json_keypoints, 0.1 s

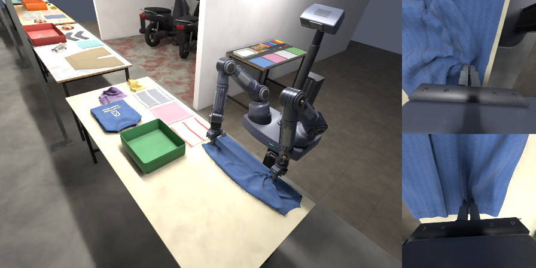R 386 -247 18, 0 0 -100, 100 0 0, 5. L 294 202 22, 0 1 -100, -100 0 0, 4. Base. Camera 1233 513 1045, -53 -55 -64, -76 64 8
{"right": {"points": [385.3, -247.2, 137.8, 373.3, -247.2, 17.7, 398.2, -247.2, 17.8]}, "left": {"points": [293.3, 201.8, 141.7, 281.9, 202.5, 21.7, 305.7, 202.4, 21.8]}, "base": [0.0, 0.0, 0.000]}

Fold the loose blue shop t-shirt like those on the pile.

{"right": {"points": [386.9, -246.9, 143.9, 375.0, -246.9, 23.9, 399.5, -247.0, 23.9]}, "left": {"points": [297.3, 202.2, 149.1, 286.7, 201.9, 29.1, 306.7, 201.8, 29.0]}, "base": [0.2, -0.1, 0.000]}
